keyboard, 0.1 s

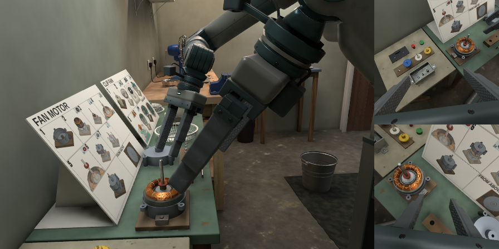R -70 287 700, -39 88 -27, -57 1 82, 62. L 16 168 363, -51 82 27, 48 0 88, 128. Base. Camera 403, -2 30 95, 100 5 0

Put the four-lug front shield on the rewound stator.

R> a6 f2 w24 e4 z28
